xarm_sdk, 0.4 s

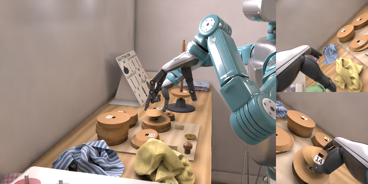R 527 -126 874, 0 18 -98, 100 -1 0, 40, tips 15 16 124, 16 98 126, 6 45 63. L 409 320 1052, 0 0 -100, -100 0 0, 96, tips 15 12 123, 21 -106 124, 4 -106 125. Base. Camera 313 1260 1289, 21 -95 -24, -98 -22 2
right.set_servo_cartesian([527.2, -126.2, 874.0, -179.9, -10.2, 89.3])
right.set_gripper_position(358)
right.move_thumb(15.5, 15.8, 124.4)
right.move_index(15.6, 97.8, 126.2)
right.move_middle(6.2, 44.6, 63.3)
left.set_servo_cartesian([409.5, 319.8, 1051.8, 180.0, 0.0, -90.0])
left.set_gripper_position(850)
left.move_thumb(15.2, 12.0, 123.1)
left.move_index(21.2, -105.7, 124.2)
left.move_middle(4.1, -106.2, 125.3)
base.move(0.0, 0.0, 0.0)

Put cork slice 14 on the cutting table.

right.set_servo_cartesian([541.1, -195.2, 882.2, -178.6, -15.2, 91.3])
right.set_gripper_position(227)
right.move_thumb(17.4, 42.2, 118.5)
right.move_index(16.4, 69.3, 128.3)
right.move_middle(6.2, 44.6, 63.2)
left.set_servo_cartesian([409.2, 319.5, 1052.2, 180.0, 0.0, -90.0])
